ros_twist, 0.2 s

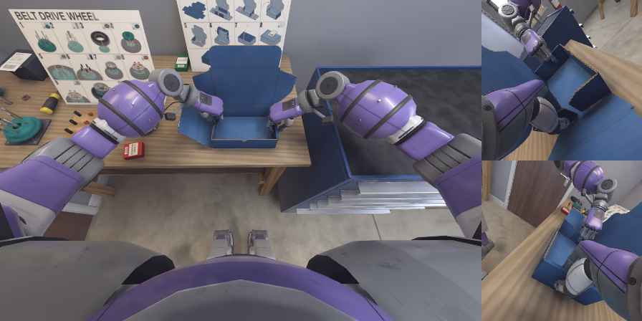R 425 -126 42, 2 6 -100, 7 100 6, 0, tips 15 37 123, 17 57 124, 7 46 60, -10 43 55. L 477 96 35, 21 1 -98, -1 100 0, 0, tips 17 -40 124, 17 -53 124, 7 -45 61, -10 -43 56. Base. Head 0 66. Camera 82 0 536, 41 0 -91, 0 -100 0

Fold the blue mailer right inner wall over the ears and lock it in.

right_twist: {linear: {x: -0.002, y: 0.004, z: 0.128}, angular: {x: 0.00, y: 0.00, z: 0.00}}
right_gripper: {position: 0.000}
right_thumb: {thumb_x: -0.001, thumb_y: -0.020, thumb_z: 0.006}
right_index: {index_x: 0.003, index_y: 0.019, index_z: 0.006}
right_middle: {middle_x: 0.000, middle_y: 0.000, middle_z: 0.000}
right_ring: {ring_x: 0.000, ring_y: 0.000, ring_z: 0.000}
left_twist: {linear: {x: 0.000, y: 0.000, z: 0.000}, angular: {x: 0.00, y: 0.00, z: 0.00}}
left_gripper: {position: 0.000}
left_thumb: {thumb_x: 0.000, thumb_y: 0.000, thumb_z: 0.000}
left_index: {index_x: 0.000, index_y: 0.000, index_z: 0.000}
left_middle: {middle_x: 0.000, middle_y: 0.000, middle_z: 0.000}
left_ring: {ring_x: 0.000, ring_y: 0.000, ring_z: 0.000}
cmd_vel: {linear: {x: 0.000, y: 0.000}, angular: {z: 0.00}}
head: {pan: 0.00, tilt: 0.00}
